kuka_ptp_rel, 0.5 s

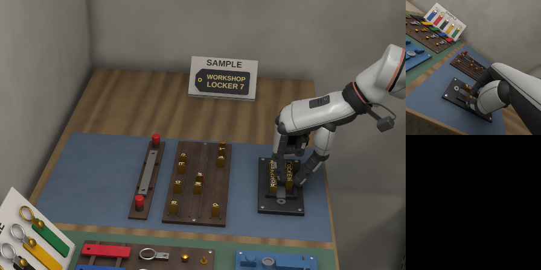R joints 38 -14 127 36 58 -99, 494 -143 40, 14 6 -99, 95 28 16, 1, tips 22 51 177, 23 82 178, 9 64 89, -15 61 79, -31 59 72. Torso joints 285. Base. Camera 212 958 799, 34 -79 -51, -91 -41 3

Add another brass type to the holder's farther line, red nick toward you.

GRIP(7.3)
SET_thumb({thumb_x 0.0, thumb_y -9.0, thumb_z 1.1})
SET_index({index_x -0.2, index_y 8.1, index_z 0.8})
